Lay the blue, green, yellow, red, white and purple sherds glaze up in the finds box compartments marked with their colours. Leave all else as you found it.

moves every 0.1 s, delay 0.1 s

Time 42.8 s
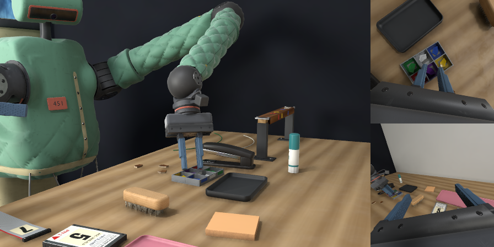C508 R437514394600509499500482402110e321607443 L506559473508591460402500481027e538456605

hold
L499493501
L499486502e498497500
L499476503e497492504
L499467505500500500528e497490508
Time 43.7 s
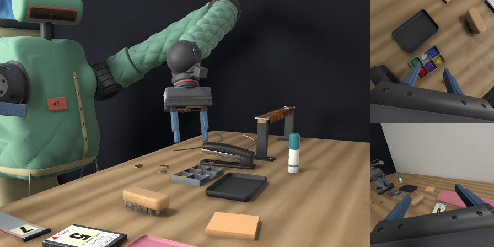C508 R437514394600509499500482402110e321607443 L506541477508591459402500481067e535447613

L497481516500500500524e500496513
L497489513e501499508
L498495507e501501502
L499498503
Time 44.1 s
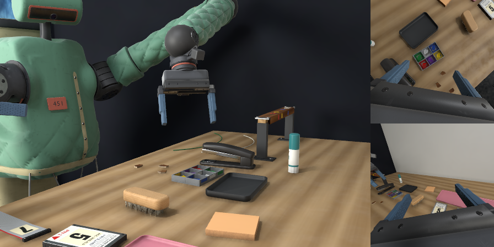C508 R437514394600509499500482402110e321607443 L504533483508591459402500481110e535444621

hold
hold
hold
hold
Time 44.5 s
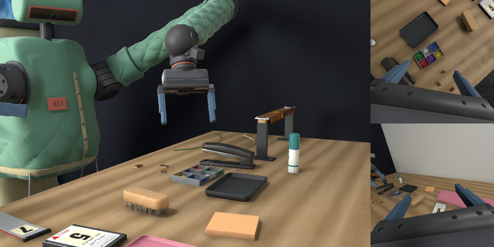C508 R437514394600509499500483402110e321607442 L504533483508591459402500481110e534443621

hold
hold
hold
hold
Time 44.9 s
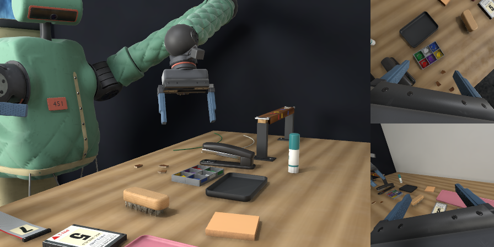C508 R437514394600509499500482402110e321607443 L504533483508591459402500481110e534443621

done
